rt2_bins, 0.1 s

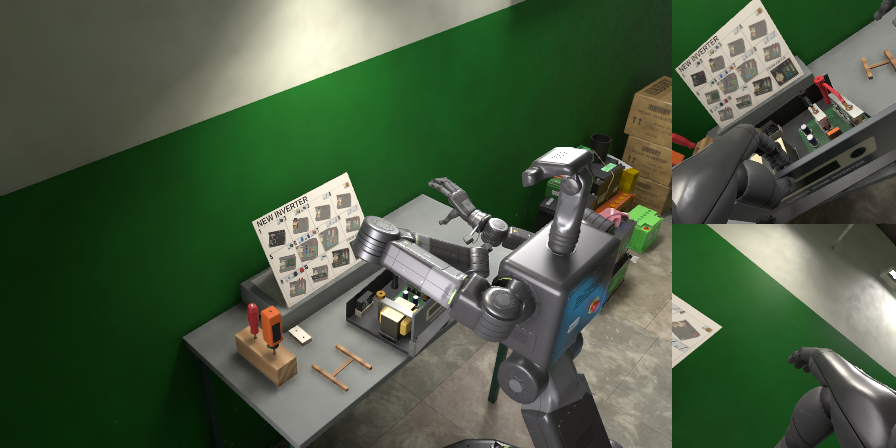R 537 -263 236, 91 3 -40, 41 -2 91, 96, tips 16 -22 117, 21 116 118, 4 117 119, -13 117 115, -29 114 95. L 298 23 159, 4 -6 -100, -99 -11 -4, 2, tips 14 -38 124, 24 -55 126, 7 -55 125, -10 -43 56, -22 -42 51. Base. Camera -476 1190 1375, 59 -57 -57, -70 -71 -1

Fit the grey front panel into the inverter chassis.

0 128 128 128 128 128 128 0 128 128 128 128 128 128 128 128 128 128 128 128 128 128 128 128 128 128 128 127 129 255 128 128 128 128 128 128 128 128 128 128 128 128 128 128 128 128 128 128
